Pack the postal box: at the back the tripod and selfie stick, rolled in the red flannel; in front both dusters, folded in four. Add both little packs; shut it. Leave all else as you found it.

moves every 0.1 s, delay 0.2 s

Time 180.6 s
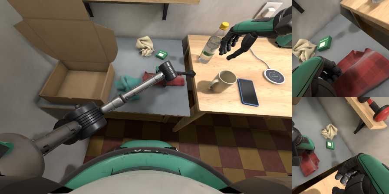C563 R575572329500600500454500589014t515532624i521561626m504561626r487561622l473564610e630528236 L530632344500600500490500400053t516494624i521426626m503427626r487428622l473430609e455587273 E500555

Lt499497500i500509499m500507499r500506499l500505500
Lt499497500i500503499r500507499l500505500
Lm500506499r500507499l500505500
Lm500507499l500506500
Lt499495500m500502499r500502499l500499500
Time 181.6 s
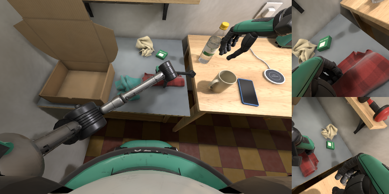C563 R575572329500600500454500589014t515532624i521561626m504561626r487561622l473564610e630528236 L530632344500600500490500400052t517497624i521430625m504431626r488432622l472436610e455587273 E500555

Lt499474498i499513497l500501500
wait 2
L500497500
L500493499
L500490500m500509497e497498504
L499490500
L499491499500499500500
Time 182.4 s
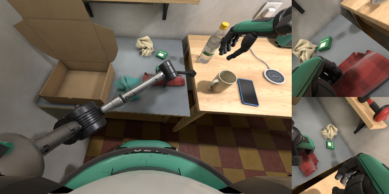C563 R575572329500600500454500589014t515532624i521561626m504561626r487561622l473564610e630528236 L530630343500600500490500400052t517497624i521430626m504431626r488432622l472436610e455587273 E500555

L500490499
L500489500
L500490500
L500491500499500500500
L499491499
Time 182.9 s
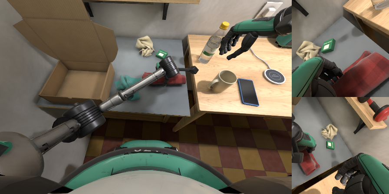C563 R575572329500600500454500589014t515532624i521561626m504561626r487561622l473564610e630528236 L529625343500600500491500400052t517497624i521430626m503431626r488432622l472436610e454587274 E500555

hold
hold
L500499500
hold
hold
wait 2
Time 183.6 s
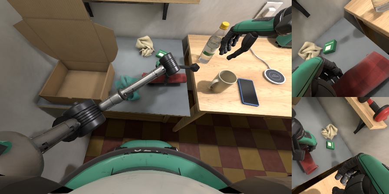C563 R575572329500600500454500589014t515532624i521561626m504561626r487561622l473564610e630528236 L529623343500600499491499400052t517497624i521430626m503431626r488432622l472436610e454586275 E500555

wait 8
L495486498
L490473496
L487469495501500500500
L485472495
L484476495500500500500
L483480495e485498502
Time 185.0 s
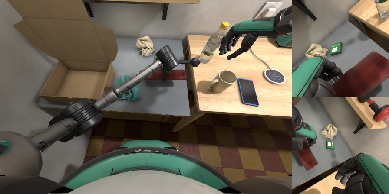C563 R575572329500600500454500589014t515532624i521561626m504561626r487561622l473564610e630528236 L525613342500600501491501400052t517497624i521430626m503431626r488432622l472436610e451586275 E500555

L481485495
L479488495500501500500
L477490493
L475490494e476498499
L474490494e474497499
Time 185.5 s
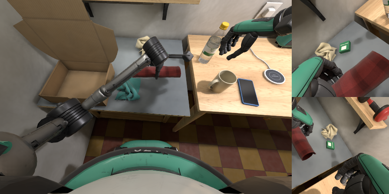C563 R575572329500600500454500589014t515532624i521561626m504561626r487561622l473564610e630528236 L515605339501600501490501400052t517497624i521430626m503431626r488432622l472436610e443586275 E500555

L472491493e475498496
L471492493
L470493493
L469493494
L468494494
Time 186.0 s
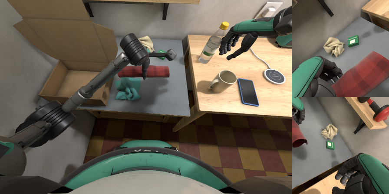C563 R575572329500600500454500589014t515532624i521561626m504561626r487561622l473564610e630528236 L500600335501600501490501400052t517497624i521430626m503431626r488432622l472436610e430586272 E500555

L469495495500501500500
L469496495
L470497496
L470498496
L471498497
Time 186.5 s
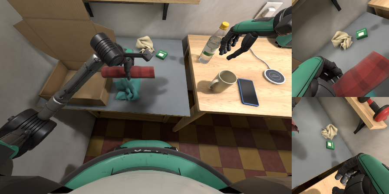C563 R575572329500600500454500589014t515532624i521561626m504561626r487561622l473564610e630528236 L483598333501600501489501401052t517497624i521430626m503431626r488432622l472436610e416585266 E500555

L472499498
L472500498
L472499498499501501500
L472499498e477487486
L472499499
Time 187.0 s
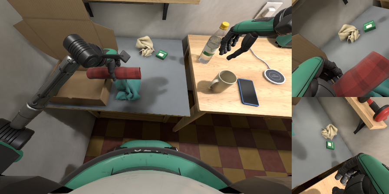C563 R575572329500600500454500589014t515532624i521561626m504561626r487561622l473564610e630528236 L468598331501600501489501401052t517497624i521430626m503431626r488432622l472436610e404582257 E500555

L471499499500500500500
L472499498
L472499498
L472499499
L471499499
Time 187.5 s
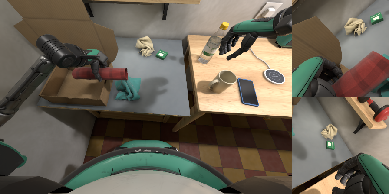C563 R575572329500600500454500589014t515532624i521561626m504561626r487561622l473564610e630528236 L453598331501600500488500401052t517497624i521430626m503431626r488432622l472436610e393575249 E500555

L472499499
L472499499500501500500
L472500500
L472501500
L472502500
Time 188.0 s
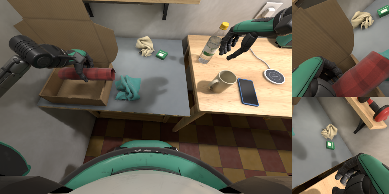C563 R575572329500600500454500589014t515532624i521561626m504561626r487561622l473564610e630528236 L437598330501600500487500401052t517497624i521430626m503431626r488432622l472436610e384566240 E500555

L472503500
L471505501
L472507501
L474508501
L483505501
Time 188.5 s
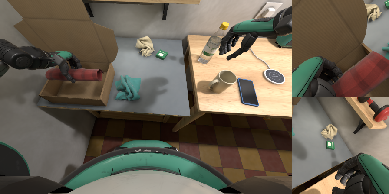C563 R575572329500600500454500589014t515532624i521561626m504561626r487561622l473564610e630528236 L422601331501600500487500401052t517497624i521430626m503431626r488432622l472436610e380559232 E500555

hold
hold
hold
hold
hold
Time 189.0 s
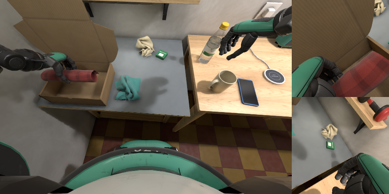C563 R575572329500600500454500589014t515532624i521561626m504561626r487561622l473564610e630528236 L416603331501600500487500401052t517497624i521430626m503431626r488432622l472436610e379558229 E500555

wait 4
L500508500e499499499
L500518500500501501500
L501521500500502501500
L501519500501502500500
L500518500
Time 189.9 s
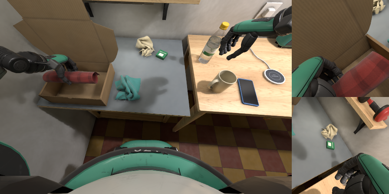C563 R575572329500600500454500589014t515532624i521561626m504561626r487561622l473564610e630528236 L416606331500600500487500401052t517497624i521430626m503431626r488432622l472436610e379558229 E500555

L501517500500501500500
L501515501500502501500
L501514502
L500513502
L500512503
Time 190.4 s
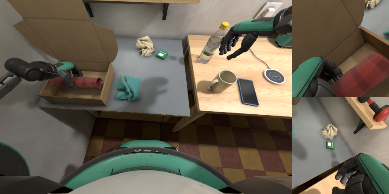C563 R575572329500600500454500589014t515532624i521561626m504561626r487561622l473564610e630528236 L417616332500600500484500401052t517497624i521430626m503431626r488432622l472436610e381562229 E500555

L500510503500501500500
L500508504
L501507504
L501506505501500500500
L501505506502500500500
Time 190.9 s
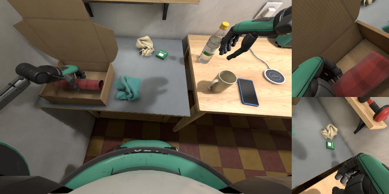C563 R575572329500600500454500589014t515532624i521561626m504561626r487561622l473564610e630528236 L417623333499600500482500402052t517497624i521430626m503431626r488432622l472436610e383565231 E500555

L500504506
L500504506501500499500
L501504507501500499500
L501503508502500500500
L501503508
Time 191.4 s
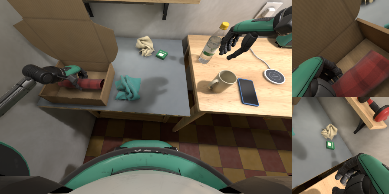C563 R575572329500600500454500589014t515532624i521561626m504561626r487561622l473564610e630528236 L417626337500600502482502402052t517497624i521430626m503431626r488432622l472436610e385569232 E500555

L500503508502500500500
L500502509504500499500
L501502509504500499500
L501502509504500500500
L501502510504500500500
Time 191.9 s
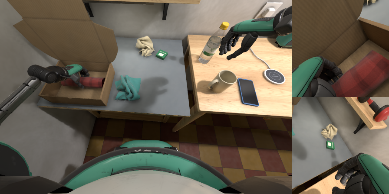C563 R575572329500600500454500589014t515532624i521561626m504561626r487561622l473564610e630528236 L418628341501600506482506402052t517497624i521430626m503431626r488432622l472436610e387572234 E500555

L500502510504500499500
L500500506
L500499502
hold
hold
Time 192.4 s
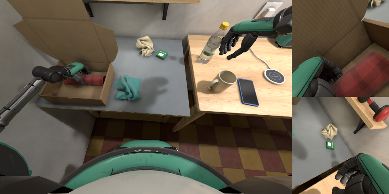C563 R575572329500600500454500589014t515532624i521561626m504561626r487561622l473564610e630528236 L418630346502599512482512402052t517497624i521430626m503431626r488432622l472436610e389574236 E500555

L500499501501500500500
L500499503502500500500
L500499504503500500500
L500499504503500499500
L500499504503500499500
L500499504503499500500
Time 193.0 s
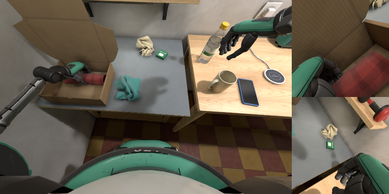C563 R575572329500600500454500589014t515532624i521561626m504561626r487561622l473564610e630528236 L418630348502599516482516403052t517497624i521430626m503431626r488433622l472436610e390575236 E500555

L500498504504499500500
L501499504504500499500
L500499504503500499500
L500499504503500500500
L500498504
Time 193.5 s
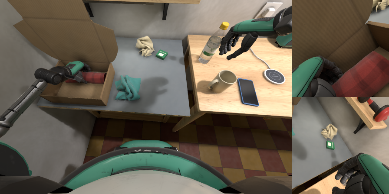C563 R575572329500600500454500589014t515532624i521561626m504561626r487561622l473564610e630528236 L418629350504598521483522404052t517497624i521430626m503431626r488433622l472436610e391576236 E500555

L500499502501500500500
hold
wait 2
Lt499475498i500511497m501506497r500502499l500499500
Lt499482500i500501499m501498499r500495500l500490501
Lt498490500i500491500m501489499r500490500l500483501
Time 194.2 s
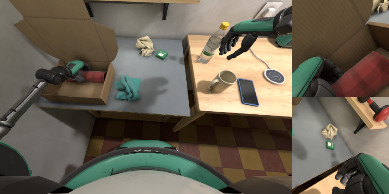C563 R575572329500600500454500589014t515532624i521561626m504561626r487561622l473564610e630528236 L418629352504597524483524404052t517497624i521430626m503431626r488433622l472436610e392577236 E500555

Lt498493500i500488499m500488499r500489500l500484500
Lt499495500i500489499m500489499r500487499l501487499
Lm500491500l500493499
Li500498500m500493500r500495499l500496499
Lt500501500m500495500
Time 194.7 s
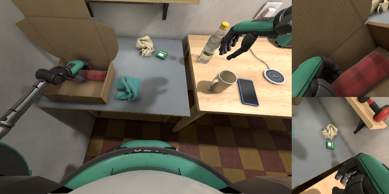C563 R575572329500600500454500589014t515532624i521561626m504561626r487561622l473564610e630528236 L418629352504597524483524404056t515490624i521418625m504420625r488420622l472418610e392577236 E500555

Lt500501500i500502501r500501500
hold
Li500501500m500499500
hold
Lm500500499
L500498500m500501500
L500496500
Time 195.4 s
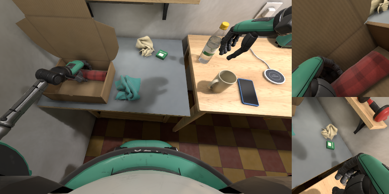C563 R575572329500600500454500589014t515532624i521561626m504561626r487561622l473564610e630528236 L418629352504597524483524404059t515490624i521417625m504414625r488416621l472414609e392577236 E500555

L500493500
L500491500m500501500
L500490499
L501489499m500501500
L501489498m500501500
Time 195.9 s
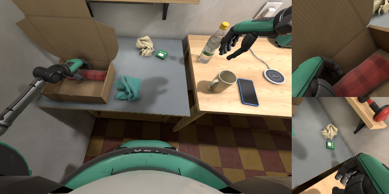C563 R575572329500600500454500589014t515532624i521561626m504561626r487561622l473564610e630528236 L418626352504597524483524404059t515490624i521417625m504415625r488416621l472414609e391576236 E500555

L500488498
L500486498499501500500
L501485496498504500500
L503483494497506500500
L504482491497506501500
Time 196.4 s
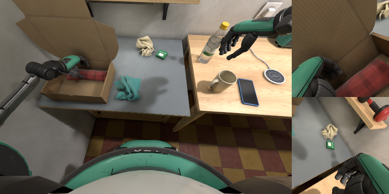C563 R575572329500600500454500589014t515532624i521561626m504561626r487561622l473564610e630528236 L418619351504597523482523404058t515490624i521417625m504416625r488416621l472414609e389574235 E500555

L505480488497506501500
L507478486496506500500
L508477484496506500500
L509476483496506501500
L508481486497505500500
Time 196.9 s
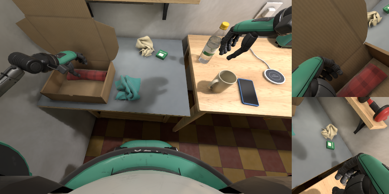C563 R575572329500600500454500589014t515532624i521561626m504561626r487561622l473564610e630528236 L421609344505598517471517406058t515490624i521417625m504416625r488416621l472414609e383564235 E500555

L504491493498503500500
hold
hold
hold
L500499500
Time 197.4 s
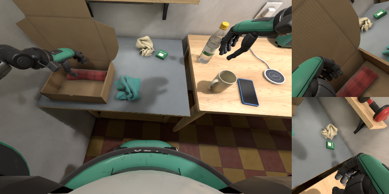C563 R575572329500600500454500589014t515532624i521561626m504561626r487561622l473564610e630528236 L424603340505599513465514407058t515490624i521417625m504416625r488416621l472414609e379557234 E500555

hold
L500498500
hold
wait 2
R489502501500497500500t500495500i500505500m500506500r500506500l500505500
R477505502500494500500t500489500i500511500m500511500r501509500l500509500
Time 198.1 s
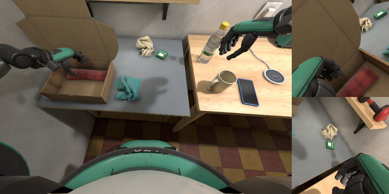C563 R575572329500600500454500589014t515532624i521561626m504561626r487561622l473564610e630528236 L423603340505599513465514407058t515490624i521417625m504416625r488416621l472414609e379557234 E500555

R472506503500493500500t500488500i500512500m500512500r501509500l500510500
R472507503500494500500r500509500l500509500
R472507503500494500500m500504500
R472508503500493500500
R472508503500493500500
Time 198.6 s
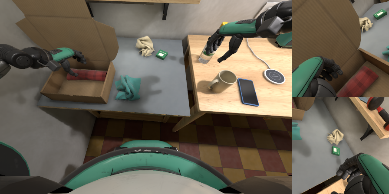C563 R565574330500600500446500584037t515521624i521573626m504573626r488571622l473574610e629534243 L424603340505599513465514407058t515490624i521417625m504416625r488416621l472414609e379557234 E500555

R473509504501494500500e492512520
R473510504501494500500
R473510504500493500500
R473510503500493500500
R473510504500493500500
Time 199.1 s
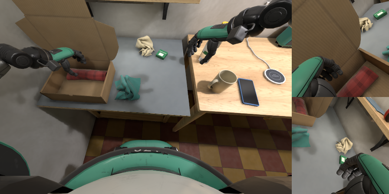C563 R550579332500600500436500577039t515520624i521574626m504574626r487575622l473577610e625542255 L423602340505599513465514407058t515490624i521417625m504416625r488416621l472414609e379557234 E500555

R473511504500493500500
R473513505500492500500
R472513505500491501500
R472514505501491501500
R472515506501491500500
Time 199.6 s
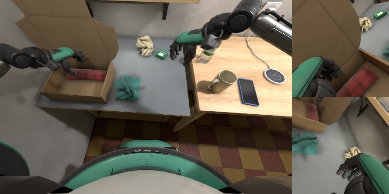C563 R535585335501600499426501567040t515520624i521574626m504574626r487575622l473577610e617550266 L423602340505599513465514407058t515490624i521417625m504416625r488416621l472414609e379557234 E500555

R472516506500491500500
R472516506500491500500
R472517506501491500500
R473518506501491501500
R474518506500492501500e479507513
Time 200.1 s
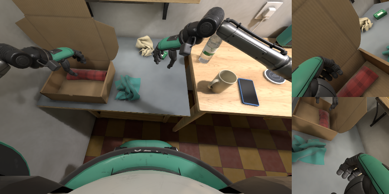C563 R520593338501600499415501553040t515520624i521574626m504574626r487575622l473577610e607557275 L423602340505599513465514407058t515490624i521417625m504416625r488416621l472414609e379557234 E500555

R475518506500492500500
R475517506501491500500
R476518505501491500500
R478518505500491500500
R480518504500492501500
